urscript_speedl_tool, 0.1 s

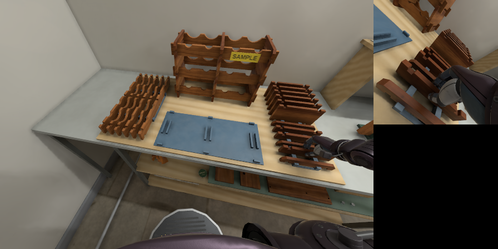R 480 486 251, 0 100 1, 20 -1 98, 6, tips 13 30 104, 19 49 105, 5 49 106, -8 33 49, -18 34 44. Base. Head -3 51. Camera 1340, 0 78 63, 100 0 0

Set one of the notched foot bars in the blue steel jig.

speedl(in_tool([0.120, 0.005, -0.082, 0.01, 0.04, -0.09]), a=5)
rq_move(255)
set_thumb([0.000, 0.000, 0.000])
set_index([0.000, 0.000, 0.000])
set_middle([0.000, 0.000, 0.000])
set_ring([0.000, 0.000, 0.000])
set_little([0.000, 0.000, 0.000])
set_base([0.000, 0.000, 0.00])
set_head([0.00, 0.00])
